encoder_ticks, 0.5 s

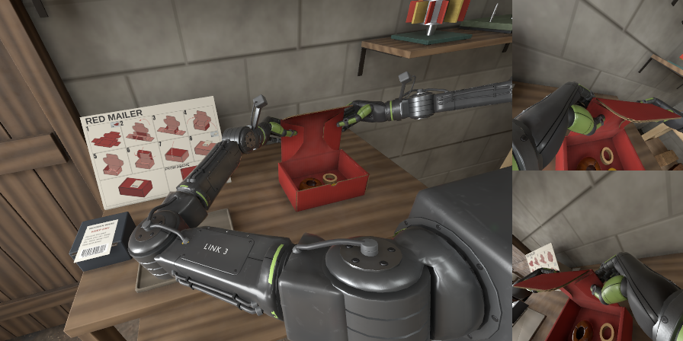R joints 107 46 -120 97 29 5 143, 583 -68 1027, 2 92 -40, 100 0 5, 2, tips 15 40 123, 21 57 125, 4 57 125, -12 57 121, -28 54 110. L joints 69 50 -66 96 93 -28 58, 584 88 1027, 2 -91 -41, -100 -1 -4, 4, tips 16 -39 122, 21 -58 124, 4 -57 125, -12 -59 121, -28 -58 109. Torso joints 359. Base. Camera -64 351 1379, 80 -17 -57, -26 -96 -8
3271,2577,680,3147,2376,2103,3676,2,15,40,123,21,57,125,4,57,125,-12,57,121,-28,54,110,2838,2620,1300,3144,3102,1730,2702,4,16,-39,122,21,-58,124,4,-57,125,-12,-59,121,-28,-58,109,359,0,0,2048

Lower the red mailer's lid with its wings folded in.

2956,2670,1027,3247,2232,2003,3518,0,16,51,119,20,50,123,4,53,123,-12,55,121,-28,54,110,2766,2670,1290,3232,3016,1896,2651,0,16,-47,119,21,-53,122,5,-51,122,-12,-58,121,-28,-58,109,359,0,0,2048
